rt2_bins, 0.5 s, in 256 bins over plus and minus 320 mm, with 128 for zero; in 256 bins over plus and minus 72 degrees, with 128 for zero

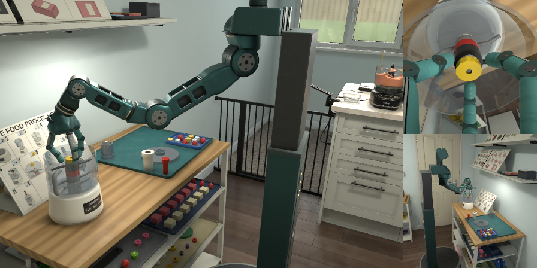R 532 368 209, -11 -3 -99, -87 -49 10, 48, tips 0 -32 153, 28 16 153, -28 16 153. Base. Camera -258 1192 699, 35 -87 -35, -93 -38 2

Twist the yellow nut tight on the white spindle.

0 128 128 128 128 128 119 225 128 132 128 125 126 128 131 126 128 128 128 128
